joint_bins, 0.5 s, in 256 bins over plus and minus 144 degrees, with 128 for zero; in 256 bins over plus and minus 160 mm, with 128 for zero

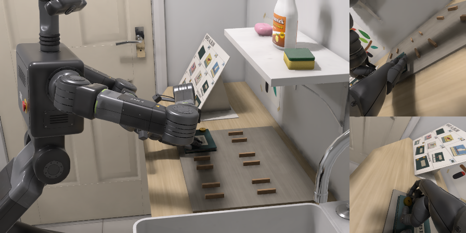R joints 81 43 -87 108 68 -51 14, 480 -77 805, 0 -1 -100, 59 81 -1, 18, tips 17 23 106, 17 70 108, 7 43 71, -10 40 62, -22 40 55. L joints 65 -7 -94 100 9 -97 89, 383 -179 769, 22 -5 -98, -95 20 -22, 29, tips 56 -104 74, 26 -144 96, 4 -153 102, -18 -145 97, -40 -123 85. Torso joints 216. Base. Camera -217 -1505 1560, 38 83 -40, 90 -43 -3

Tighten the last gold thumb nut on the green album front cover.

127 120 133 110 159 112 68 47 128 129 128 128 128 128 128 128 128 128 128 130 128 128 130 128 128 128 128 128 128 128 39 128 128 128 128 128 128 128 128 128 128 128 128 128 128 128 128 128 128 128
